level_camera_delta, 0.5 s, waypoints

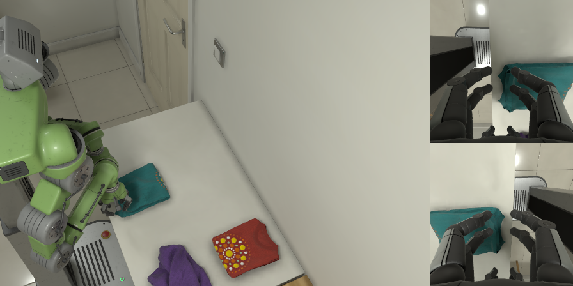R -296 1560 878, 2 100 1, -90 2 -43, 32, tips 18 -24 146, 18 24 146, -18 24 146, -18 -24 146. L -372 1561 1032, 2 100 1, 90 -2 43, 31, tips 19 23 147, 18 -24 147, -18 -24 147, -18 24 147. Base. Camera 1658, 4 79 61, 100 -5 0

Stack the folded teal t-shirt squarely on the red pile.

R593487466503500493499t500500500i500499500m500500500r500500500 L532487602504500493501t500500500i500500500m500500500r500500501 B500500500
